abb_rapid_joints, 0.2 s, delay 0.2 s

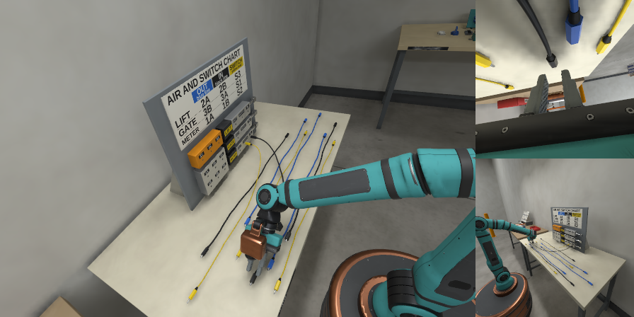R joints 3 -7 128 55 66 -111, 553 142 43, 11 75 -66, -99 15 1, 22. Camera 409 413 756, 34 -68 -65, -93 -34 -13
MoveAbsJ [3.0,-6.9,128.0,55.0,66.4,-111.2], vmax, fine, tool0;
g_MoveTo 21.5;

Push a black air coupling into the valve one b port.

MoveAbsJ [2.1,-5.6,129.9,56.7,63.9,-113.8], vmax, fine, tool0;
